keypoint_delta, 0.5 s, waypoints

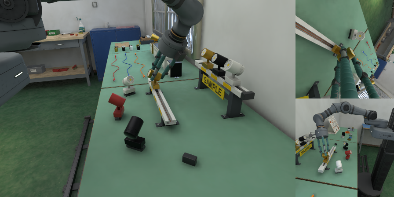R 23 272 805, -39 83 40, -92 -37 -13, 47. Camera 382, -2 44 90, 100 5 0

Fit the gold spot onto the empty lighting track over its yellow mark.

R499499505493496500510504502
